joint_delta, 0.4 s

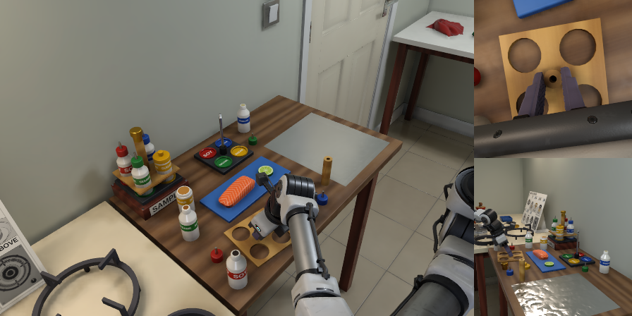R joints -85 91 88 137 -74 -72 136, 651 76 21, 43 -8 -90, -18 -98 0, 22. Torso joints 589. Base. Camera 300 578 735, 50 -61 -62, -80 -60 -5

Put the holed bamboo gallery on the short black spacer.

R501513468497467488504490
